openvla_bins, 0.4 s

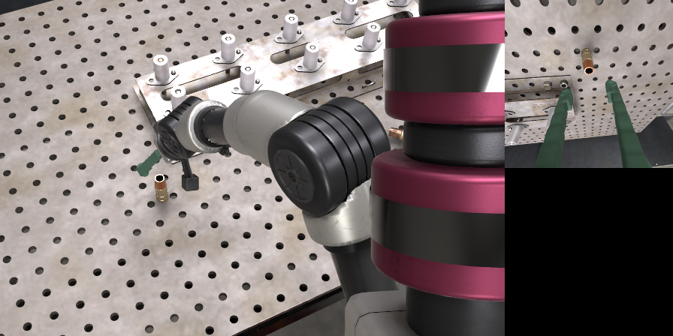R -178 -15 1207, -31 18 93, -80 47 -36, 58. Camera 1138, 4 -56 -83

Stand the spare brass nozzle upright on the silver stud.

126 142 140 127 128 127 153
